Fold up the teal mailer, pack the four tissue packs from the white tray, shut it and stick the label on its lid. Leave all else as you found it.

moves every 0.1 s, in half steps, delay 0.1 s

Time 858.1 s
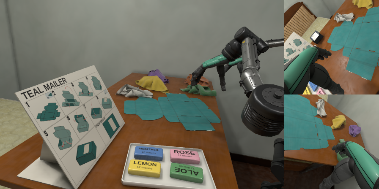C519 R633564527501600500418500557096t515488623i521606624m504606625r487607622l472604602e737506534 L571552445500600500582500442096t515512623i521394624m504394625r487393622l472396602e575542355

hold
R500492500e499486498 L500492500
R500476498e500456492 L502476499e507504512
R502460499e501430486 L502462499e514504518
R502460499e499424487 L502462499e518500519
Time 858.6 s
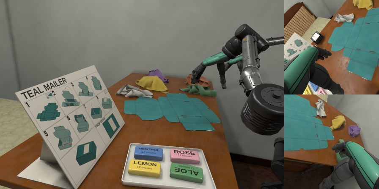C519 R633561527501600500418501557096t515488623i521606624m504606625r487607622l472604602e737502533 L571549445500600500581500442096t515512623i521394624m504394625r488393622l472396602e575542357

R500474500e496442491 L500474500e515502516
R498494501e495470497 Le511516515
R498504501e498494500 L497504503
Re500502500
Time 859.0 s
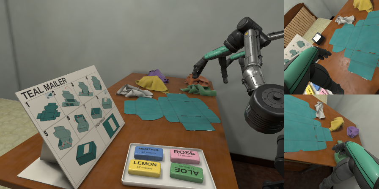C519 R634556527501600500418501558096t515488623i521606624m504606625r487607622l472604602e736490531 L571545445500600500582500442096t515512623i521394624m504394625r487393622l472396602e578543360

hold
L502496499
B501499501
B505492510
